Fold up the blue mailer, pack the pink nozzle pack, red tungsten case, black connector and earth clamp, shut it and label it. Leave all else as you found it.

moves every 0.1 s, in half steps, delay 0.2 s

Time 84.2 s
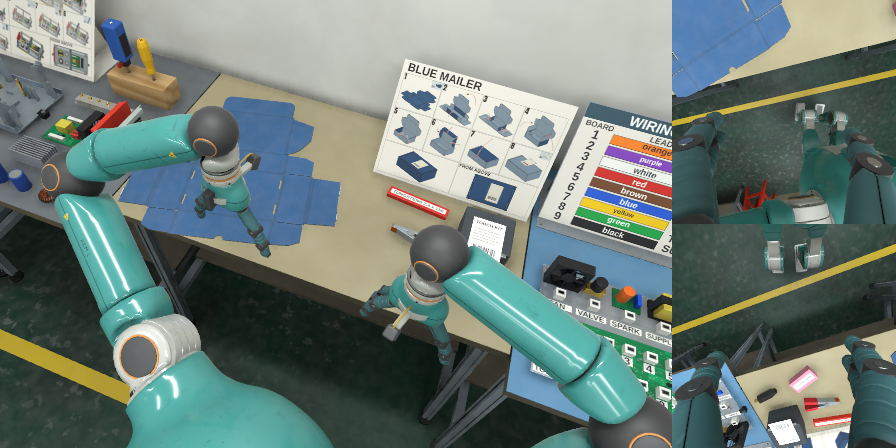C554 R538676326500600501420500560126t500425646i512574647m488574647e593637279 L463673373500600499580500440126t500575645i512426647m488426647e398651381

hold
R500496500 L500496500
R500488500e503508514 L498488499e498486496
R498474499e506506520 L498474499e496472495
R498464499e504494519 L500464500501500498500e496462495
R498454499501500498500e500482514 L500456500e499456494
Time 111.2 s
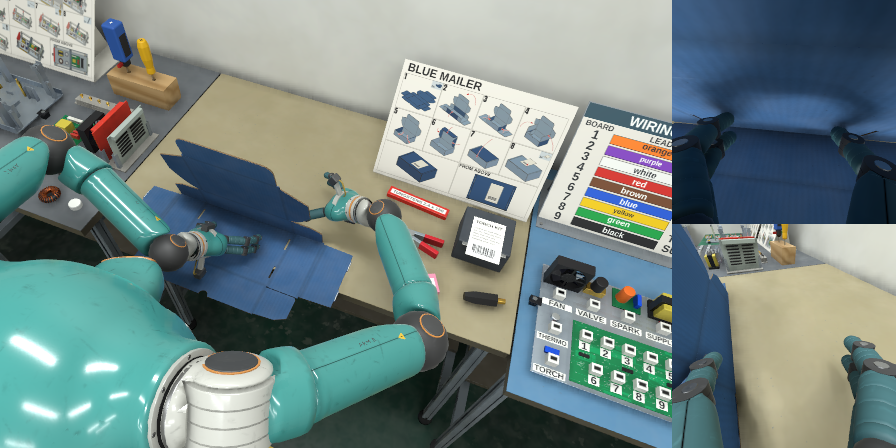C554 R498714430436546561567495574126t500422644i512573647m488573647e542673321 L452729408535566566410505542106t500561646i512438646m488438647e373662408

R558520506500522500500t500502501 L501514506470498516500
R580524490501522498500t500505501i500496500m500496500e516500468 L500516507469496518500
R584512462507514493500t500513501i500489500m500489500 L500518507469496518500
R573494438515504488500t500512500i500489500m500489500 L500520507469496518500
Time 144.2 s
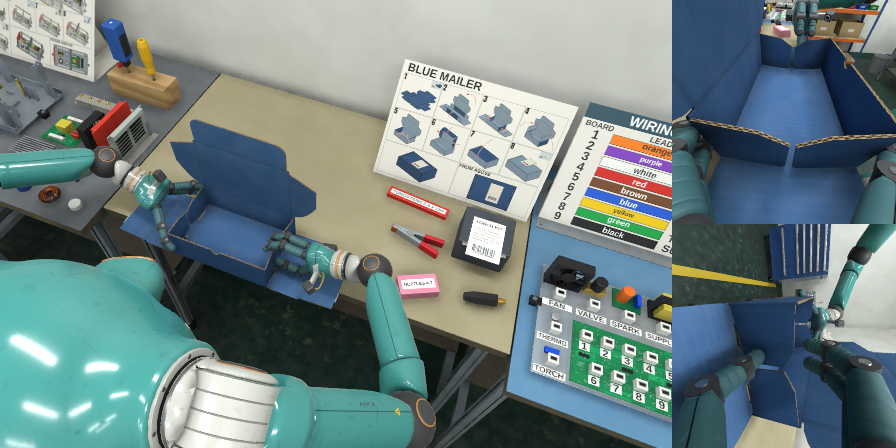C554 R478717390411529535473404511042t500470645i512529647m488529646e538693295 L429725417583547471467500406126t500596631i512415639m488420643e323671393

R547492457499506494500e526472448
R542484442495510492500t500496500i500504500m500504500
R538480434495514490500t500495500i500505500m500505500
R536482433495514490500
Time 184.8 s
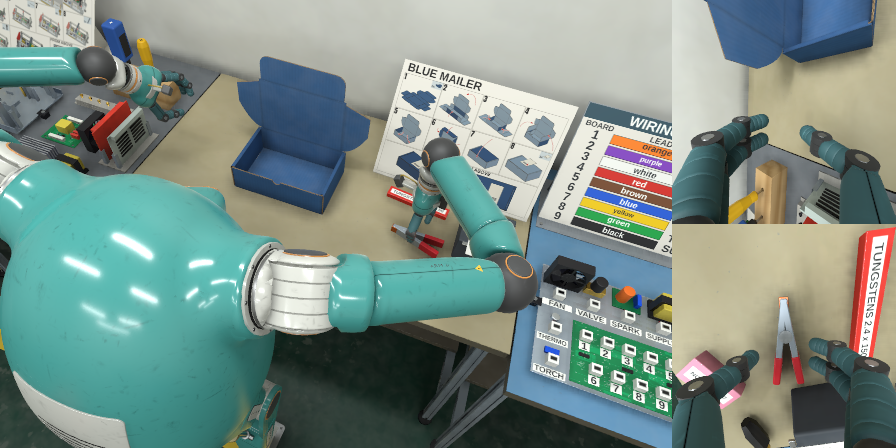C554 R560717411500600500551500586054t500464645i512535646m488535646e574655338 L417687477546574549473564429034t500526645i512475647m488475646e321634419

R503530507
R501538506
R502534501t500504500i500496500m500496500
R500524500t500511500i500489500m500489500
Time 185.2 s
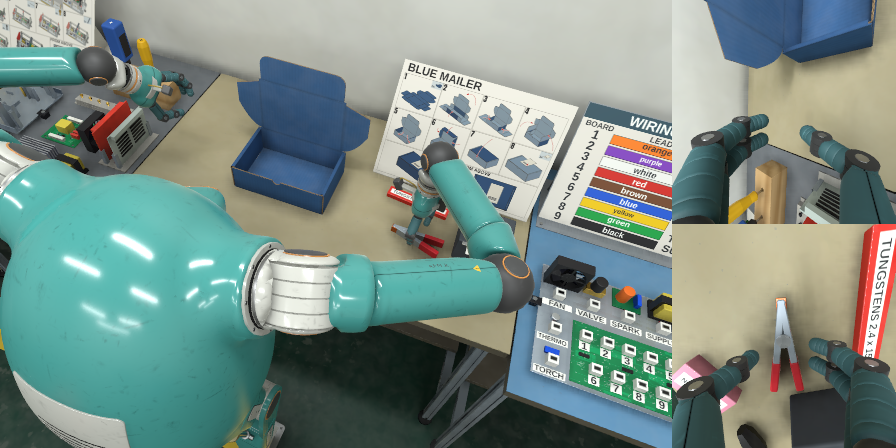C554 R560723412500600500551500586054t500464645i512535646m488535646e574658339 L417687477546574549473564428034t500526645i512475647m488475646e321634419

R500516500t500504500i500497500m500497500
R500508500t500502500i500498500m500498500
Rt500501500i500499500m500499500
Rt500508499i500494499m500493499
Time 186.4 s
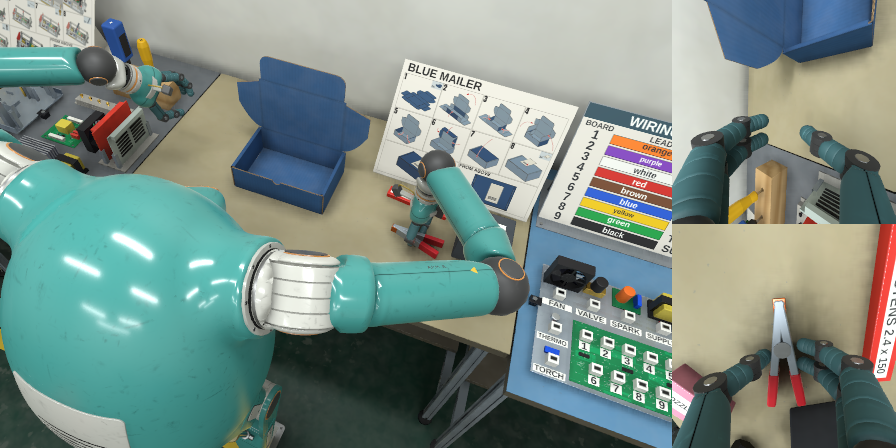C554 R560726412500600500551500586026t500478646i512521647m488521647e573659339 L417687477546574549473564429034t500526645i512475647m488475646e321634419

Ri500495500m500500499
R500502500i500494500
Rt500506498i500497499m500494498
Rt500512496i500493497m500489497
Rt500518493i500489495m500485496
Ri500488495
hold
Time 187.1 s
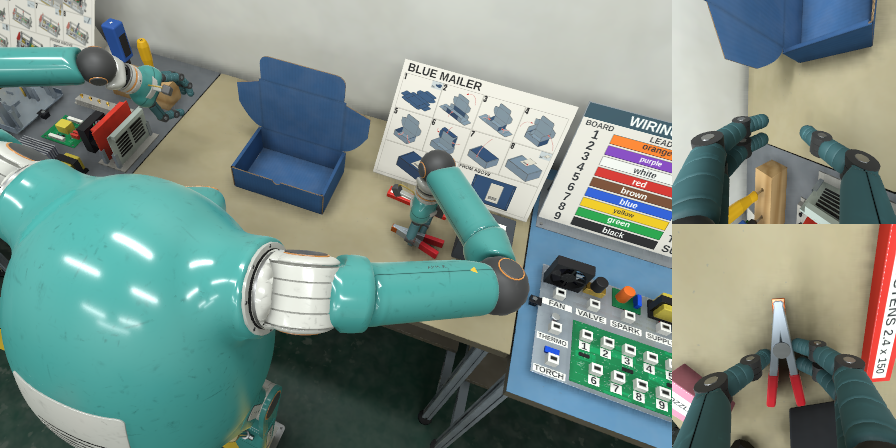C554 R560726412500600500551500586021t500479645i512515646m488519647e573659339 L417687477546574549473564429034t500526645i512475647m488475646e321634419

hold
R500486500m500486495
R500466500500498500500
R502434501500492500500
R499410502500484500500e509452501
R495406504500474500500
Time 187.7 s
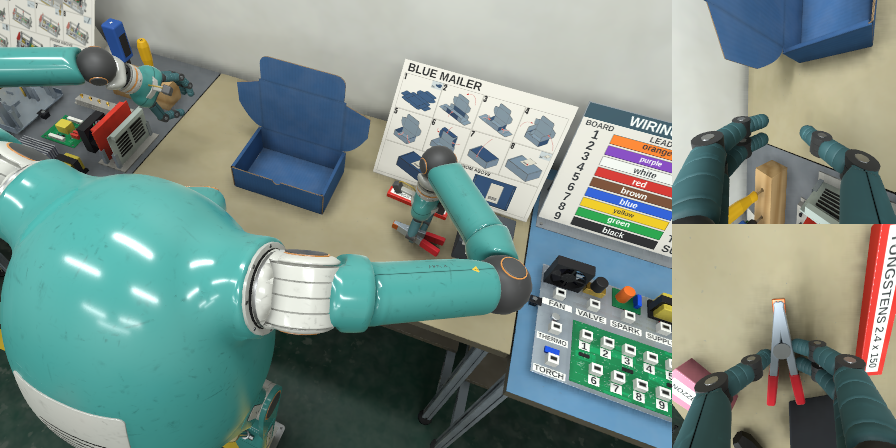C554 R560717412500600500548500588021t500479645i512515646m488519647e574656338 L417687477546574549473564429034t500526645i512475647m488475646e321634419

R488416507499466502500
R470442516499462502500
R448464528500462500500
R430486538500462500500
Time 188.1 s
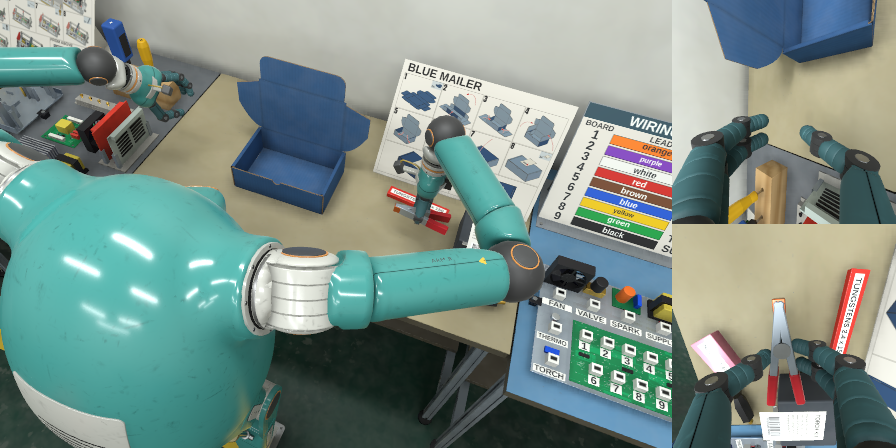C554 R557702414500600500527500596021t500479645i512515646m488519647e575648341 L417687477546574549473564429034t500526645i512475647m488475646e321634419

R422494543500462500500
R419498545500462500500
R419500545500462500500
R420500543500462500500
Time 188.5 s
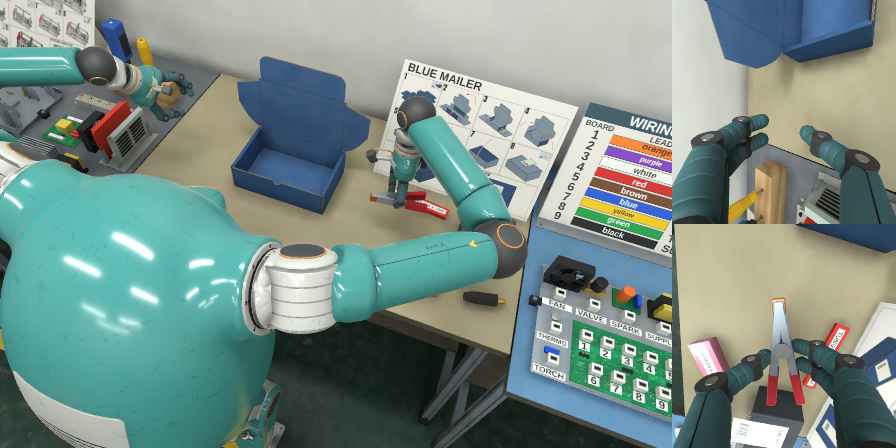C554 R541700422500600500499500600021t500479645i512515646m488519647e570652354 L417687477546574549473564428034t500526645i512475647m488475646e321634419

R420500543500462500500
R420498543502464501500
R420498543502464501500
R420498543500462500500
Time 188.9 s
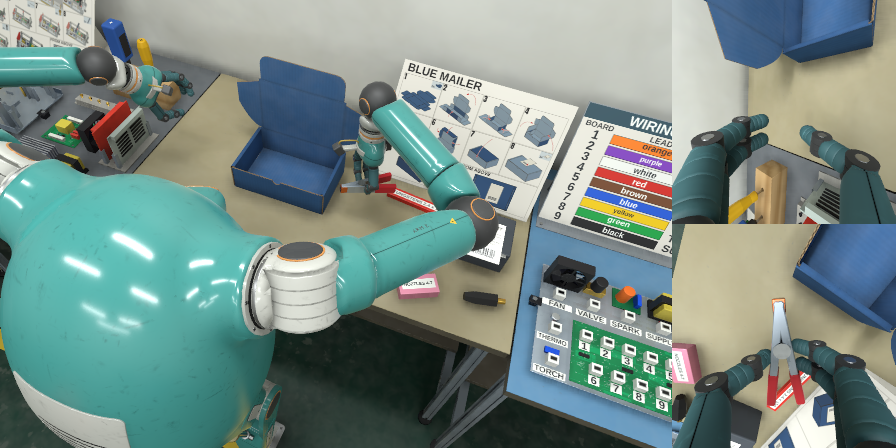C554 R523700432500600500471500596021t500479645i512515646m488519647e562654369 L417687477546574549473564429034t500526645i512475647m488475646e321634419

R420500543500462500500
R420500543500462500500e446492561
R420498543502462501500
R420498543502462501500
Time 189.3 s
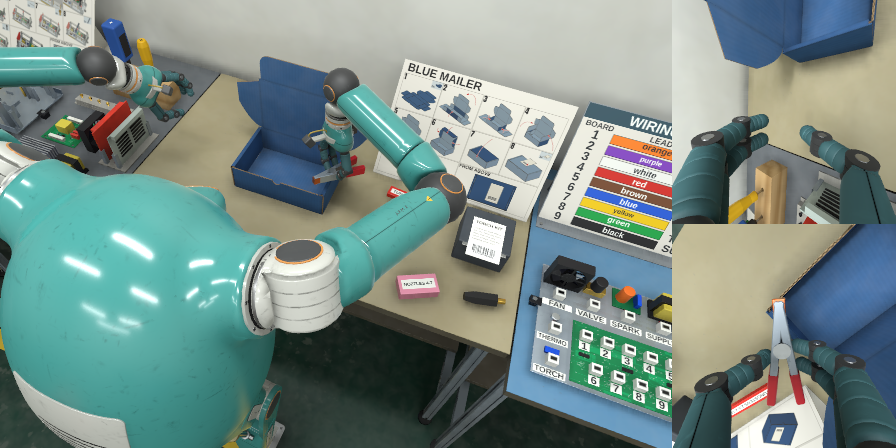C554 R506700441500600500445500583021t500479645i512515646m488519647e551654383 L417687477546574549472564428034t500526645i512475647m488475646e321634419

R421498542500462500500
R421498544500462500500
R421498544502462501500
R421498544502462501500
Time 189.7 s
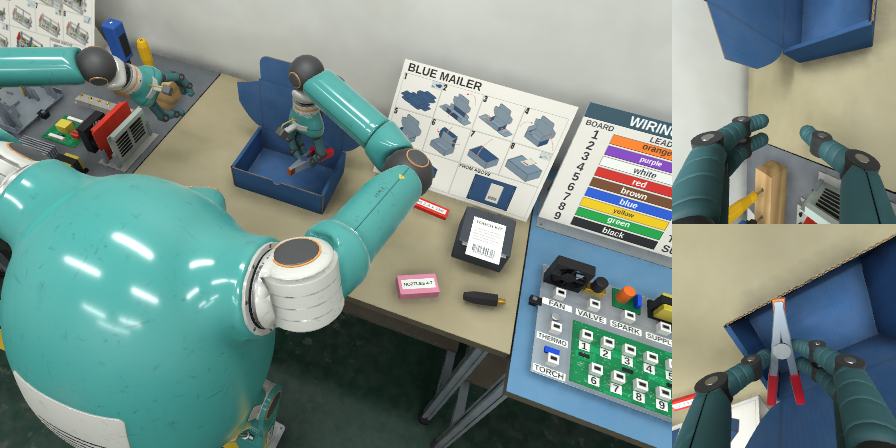C554 R488700451500600499423500564021t500479645i512515646m488519647e537653394 L417687477546574549473564429034t500526645i512475647m488475646e321634419

R423502541502464501500
R434518536500468500500
R448530528501474498500
R470522516503486499500
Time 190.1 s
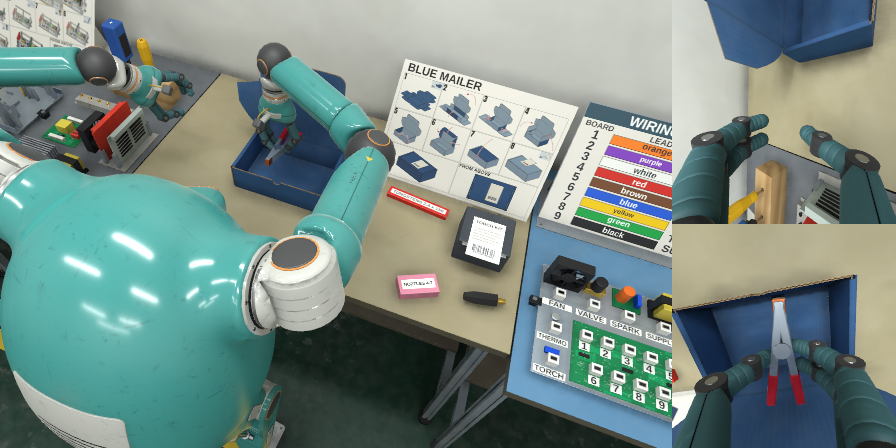C554 R472702459500600499409500541021t500479645i512515646m488519647e520651402 L417687477546574549473564429034t500526645i512475647m488475646e321634419

hold
hold
hold
R498524499
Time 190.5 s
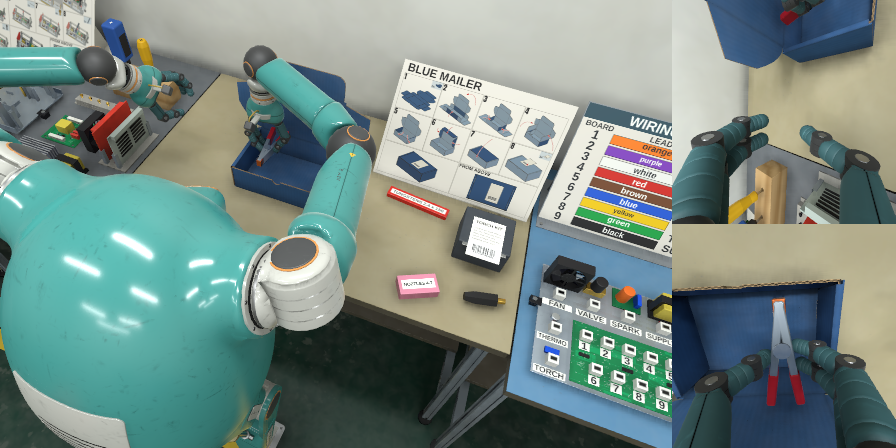C554 R468704461500600500406500535021t500479645i512515646m488519647e515652403 L417687477546574549473564429034t500526645i512475647m488475646e321634419

R497548498
R498560496
R498556499
R500556500
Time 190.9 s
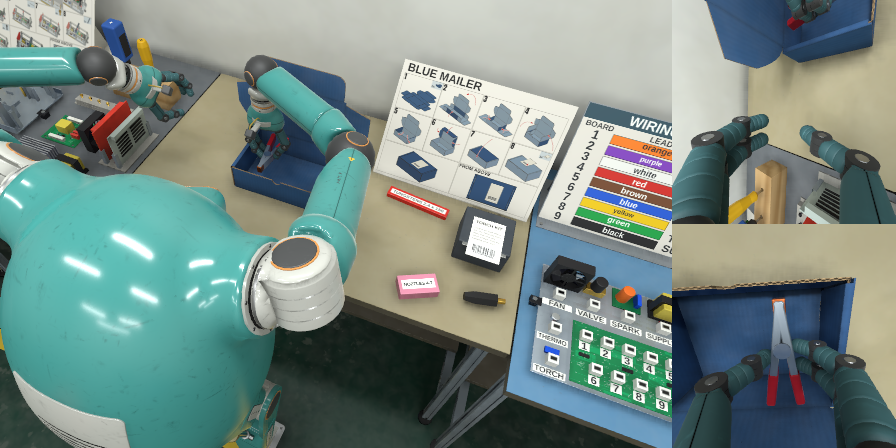C554 R468713461500600500407500536021t500479645i512515646m488519647e515656402 L417687477546574549473564428034t500526645i512475647m488475646e321634419

R501554498
R500538500
R500520500
R498508499
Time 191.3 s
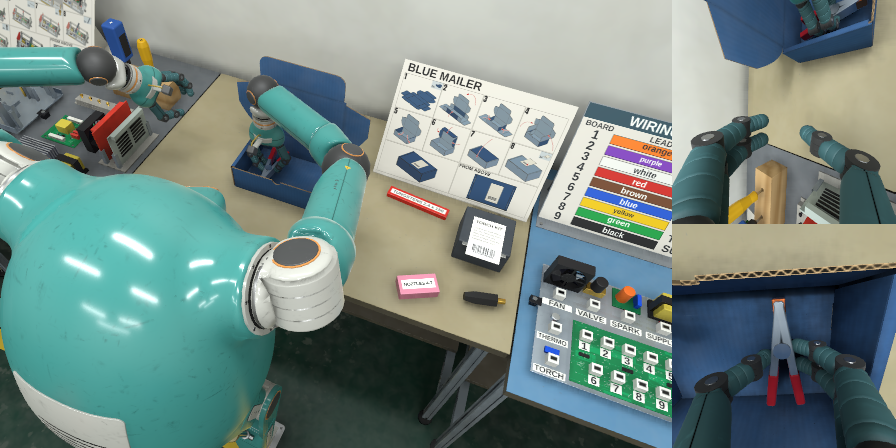C554 R468724461500600500407500536021t500479645i512515646m488519647e513662401 L417687477546574549473564428034t500526645i512475647m488475646e321634419

R500510500t500512496i500491497m500489496
R500506500t500504499i500497499m500496499
Rt500499500i500501500m500501500
Rt500498500i500502500m500503500
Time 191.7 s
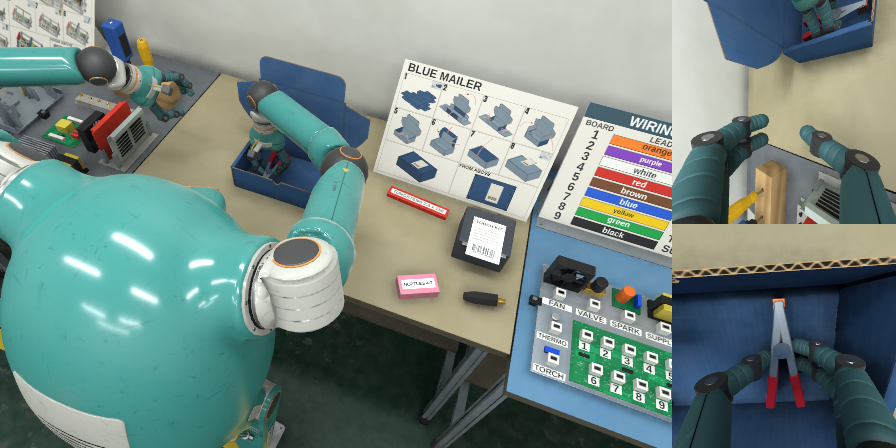C554 R468726461500600501407499536021t500479645i512515646m488519647e513663401 L417687477546574549473564429034t500526645i512475647m488475646e321634419

Rt500497500i500503500m500504500
Ri500503500
hold
Rt500501500i500504500
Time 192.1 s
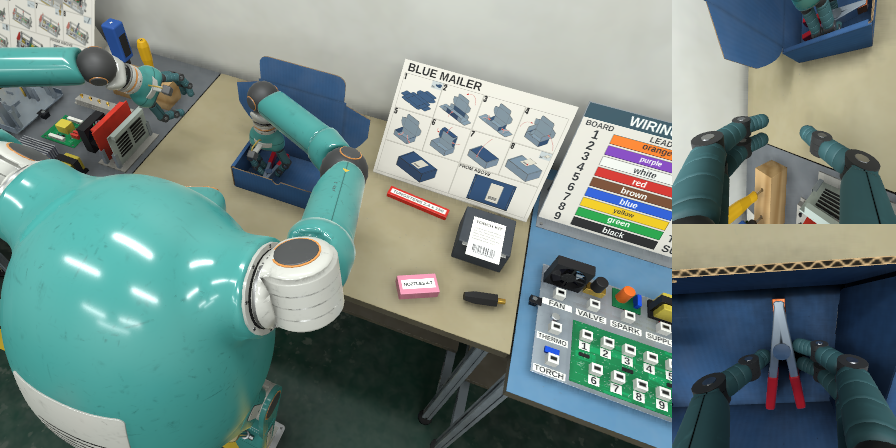C554 R468726461500600500407500536028t500476646i512518647m488523647e513663401 L417687477546574549473564428034t500526645i512475647m488475646e321634419

Rt500501500i500504500
hold
hold
R500456500502508501500e514474504
R500412500503518502500t500496500i500504500m500503500e524454506
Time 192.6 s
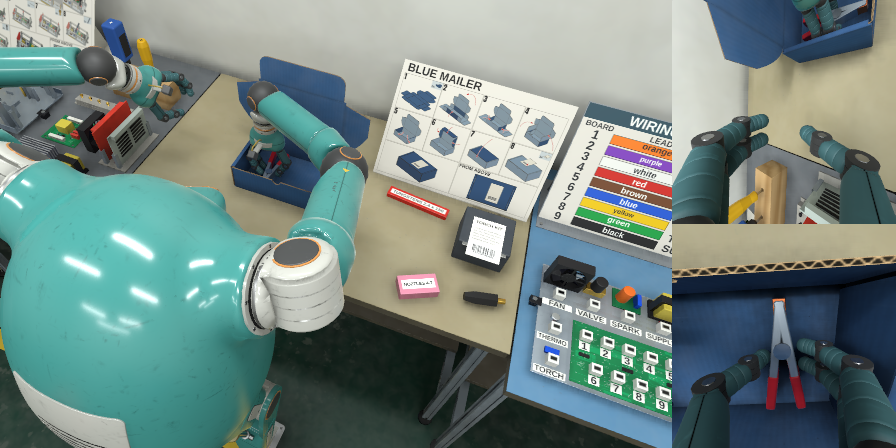C554 R468726461500600500407500536030t500476646i512523647m488523647e513663401 L417687477546574549473564429034t500526645i512475647m488475646e321634419

R503392499503522502500t500490500i500510500m500510500
R510402492502522504500t500490500m500509500
R534422477503524502500
R559448457503526502500
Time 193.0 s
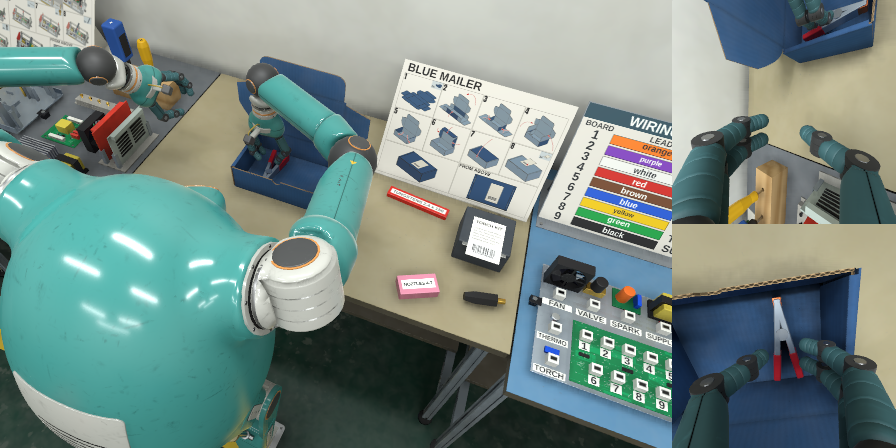C554 R469706460498600503413497549044t500469646i512530647m488530647e519654402 L417687477546574549473564429034t500526645i512475647m488475646e321634419

R575476444503524502500
R582492439503522502500
R583502437502522504500
R583504437502522504500e588508433
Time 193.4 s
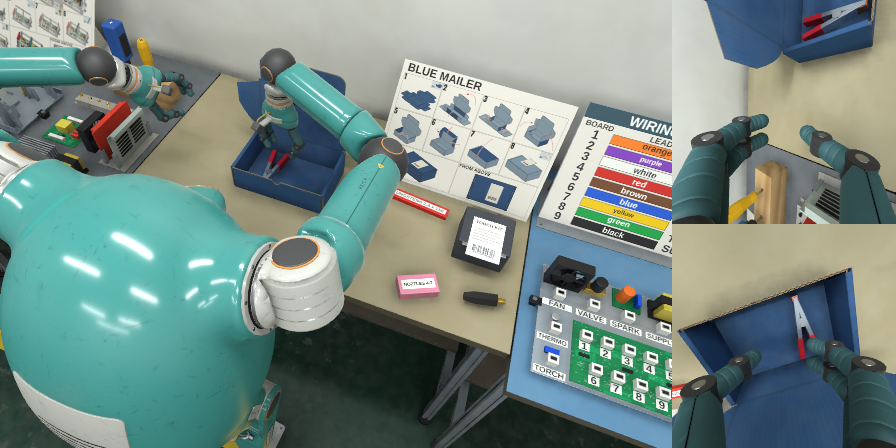C554 R482698451498600507422494562050t500466646i512533647m488533647e538654393 L417687477546574549473564429034t500526645i512475647m488475646e321634419

R583502437503520502500
R583502437502520501500
R583500437501522503500
R585502438502522504500
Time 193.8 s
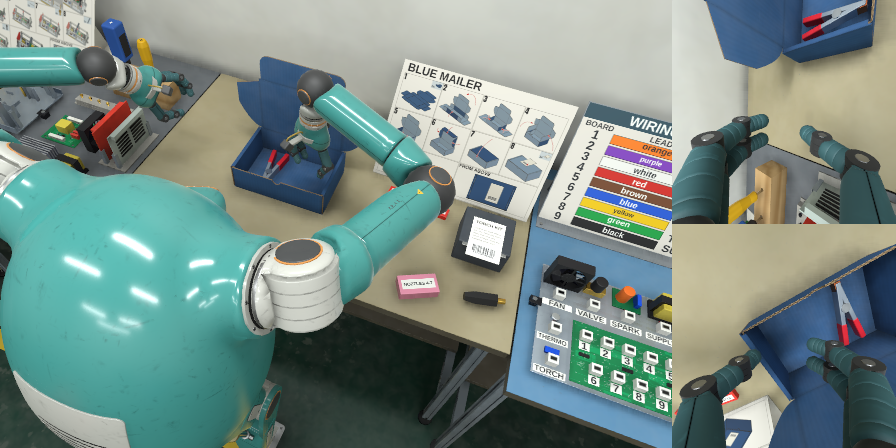C554 R500699438497599511433490574050t500466646i512533647m488533647e556656377 L417687477546574549473564428034t500526645i512475647m488475646e321634419

R585502438503520502500
R583502437503520502500
R582502439503522502500
R583502437502522501500
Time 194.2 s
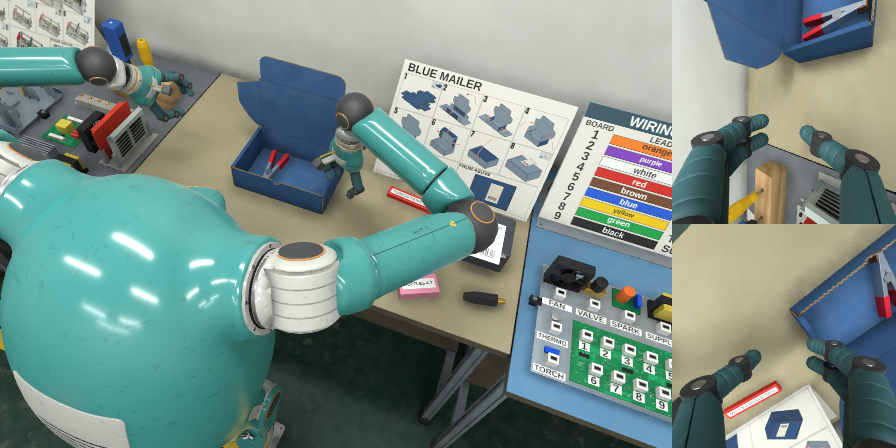C554 R519699424496599514446487583050t500466646i512533647m488533647e569654356 L417687477546574549473564429034t500526645i512475647m488475646e321634419

R583502437502522501500
R585502438503520502500
R585502438503520502500
R583502437503522502500
